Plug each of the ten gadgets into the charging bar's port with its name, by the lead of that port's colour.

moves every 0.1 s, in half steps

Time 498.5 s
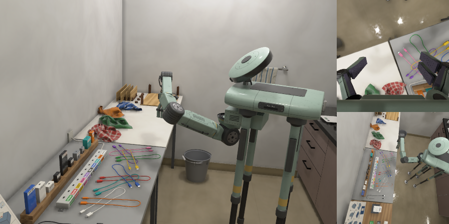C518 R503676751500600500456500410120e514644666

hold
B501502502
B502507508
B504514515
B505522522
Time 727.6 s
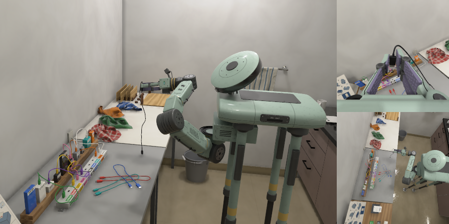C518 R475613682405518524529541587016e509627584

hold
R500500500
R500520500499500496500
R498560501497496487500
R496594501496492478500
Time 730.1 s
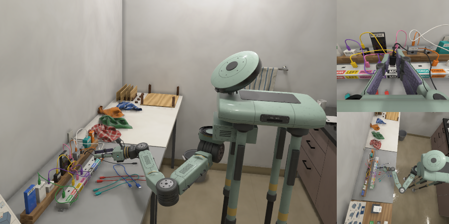C518 R416705653402518511511501599016e509699563

R462570502527500499500
R445548505519500499500
R438524507
R448506506502500501500
R472500503
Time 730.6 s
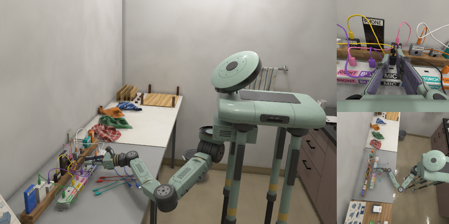C518 R402714654402517512511490599016e508711568

hold
hold
hold
hold
R500504500
R500512500
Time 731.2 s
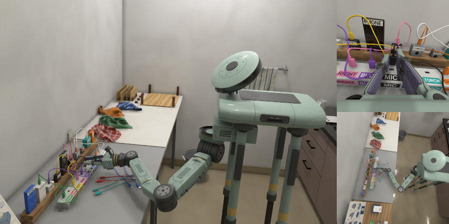C518 R402714654402516512511490599016e507711568

R498514499
R498512499
R500512500
R500512500
R500516500
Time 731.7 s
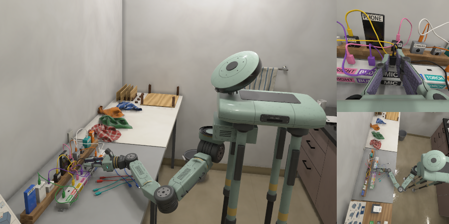C518 R402717654402516512511490599016e508713569

R500524500
R499534502
R499532502
R499528502
hold
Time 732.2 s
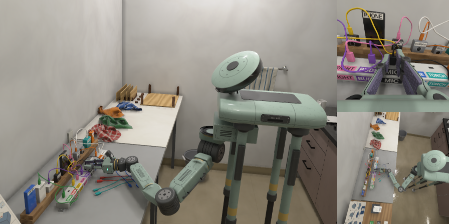C518 R402719654402513512511491599016e510716569

hold
R499512504
R499498502498500491514
R499496502500500494500
hold
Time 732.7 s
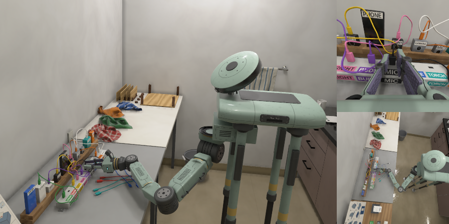C518 R402719654402516512511491599019e508714569

hold
hold
hold
R530492498501500498495
R561480497499500496500
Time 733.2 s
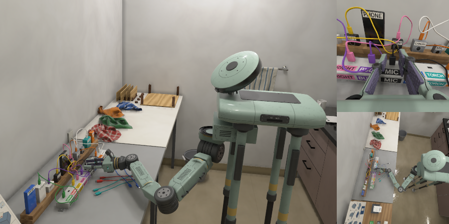C518 R403719654402517512511491599030e509713568

R572462504498498485500
R565448514497494474500
R552442523495494465500
R542442527494494463500
R536448529496494463500
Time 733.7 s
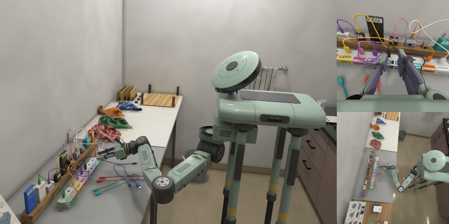C518 R419707657407536508506491599025e503697568

R533458530498492462500
R533468532498492462500
R536476533498492464500
R536486533498492464500
R536494533500492465500e463460552
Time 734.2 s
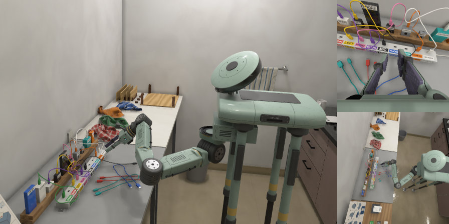C518 R430697666427568501495494600025e489684581

R536498533500490465500e469448545
R538502534500490465500e475442543
R538508536502492463500e481446538
R538512536502492463500e485452537
R536512533503490466500e488458534
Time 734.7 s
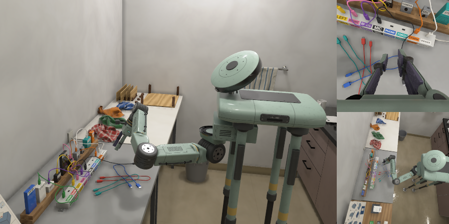C518 R439698674450587497486496599025e483670592

R538514534504490464500e488468536
R536514533504490464500e491468531
R537516531506490464500e492476527
R537516531508490465500e496478522
R535516531508490465500e496482520
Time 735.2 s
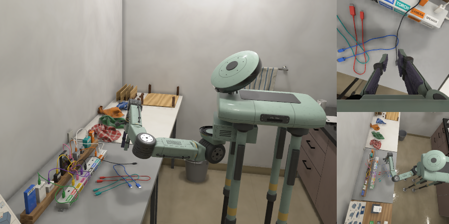C518 R450702684485599498475498597025e480662600

R532518528507488467500e495490519
R528520527509488467500e491510516
R523520521508490473500e490524512
R518516516506494479500e495522505
R510508507505496489500e498512501
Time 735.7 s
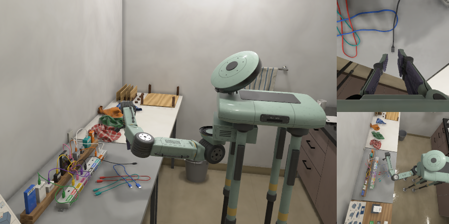C518 R457707690512599504466500594025e479664604

hold
R500500500500500500500
hold
R500506500
R498530499500504500500
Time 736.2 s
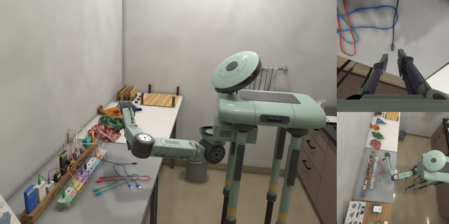C518 R458708691513599505465500594025e478665604

R498558499500506500500
R498576499500506500500e498536491
R498578499500506500500
R500564500
R504548501
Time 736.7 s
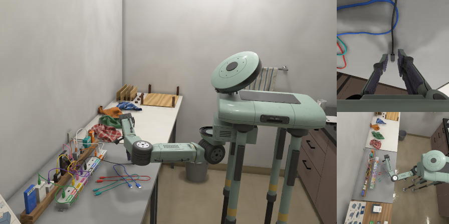C518 R457726691514599504470500595025e478675603

R504524501
R500506500
hold
R500500500500500500475
hold
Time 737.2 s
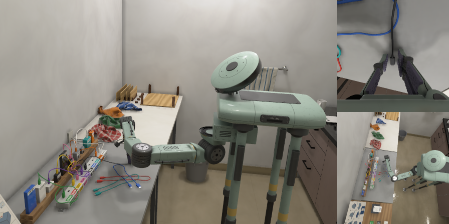C518 R458729691514599504470500595023e478676603

hold
hold
hold
hold
hold
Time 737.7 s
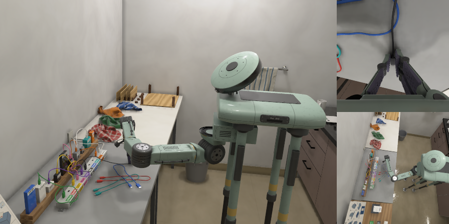C518 R458729691514599504470500595012e478676603

hold
hold
hold
R500468500501500504500
R498432499500502508500e502456499
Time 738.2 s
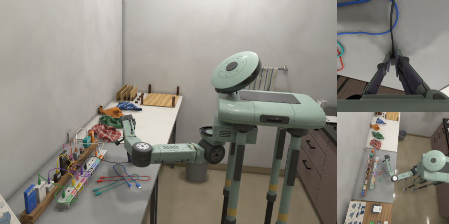C518 R458724691511599505470499595011e478675603

R489408501501506517500e506438500
R480400505504506524500e508438500
R472404504506506531500e512446495
R468414503507506535500e516450488
R465420505509506536500e517458484
